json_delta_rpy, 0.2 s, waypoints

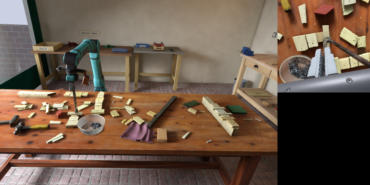R 761 -59 1015, -8 -17 -98, -99 -13 10, 7. Base. Camera 1882 379 1543, -90 3 -44, 2 100 4

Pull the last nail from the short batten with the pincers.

{"arm": {"position": {"x": 0.9, "y": -8.3, "z": -1.3}, "rotation": {"roll": 0.0, "pitch": 0.2, "yaw": 0.0}, "grip": 0.00}}
